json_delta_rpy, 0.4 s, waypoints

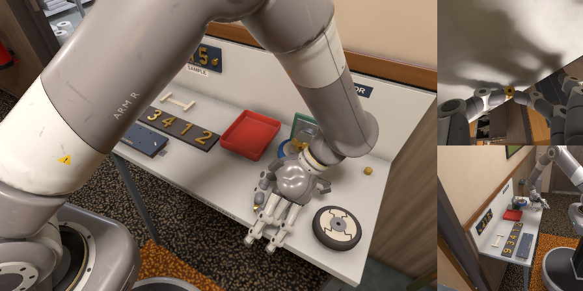R 372 -254 15, -29 49 -82, -93 -34 12, 11, tips 0 -19 158, 30 95 176, 0 15 160, -30 95 176. Base. Camera 26 -304 597, 64 27 -72, 35 -93 -4

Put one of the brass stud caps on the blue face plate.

{"arm": {"position": {"x": -0.1, "y": 0.0, "z": -0.8}, "rotation": {"roll": 0.2, "pitch": 0.2, "yaw": -0.1}, "grip": 0.00, "thumb": {"thumb_x": 0.0, "thumb_y": 2.1, "thumb_z": -1.2}, "index": {"index_x": 0.0, "index_y": 7.8, "index_z": -3.8}, "middle": {"middle_x": 0.0, "middle_y": -2.4, "middle_z": -1.4}, "ring": {"ring_x": 0.0, "ring_y": 7.6, "ring_z": -3.5}}, "base": {"forward": 0.2, "left": 0.0, "turn_left": 0.0}}
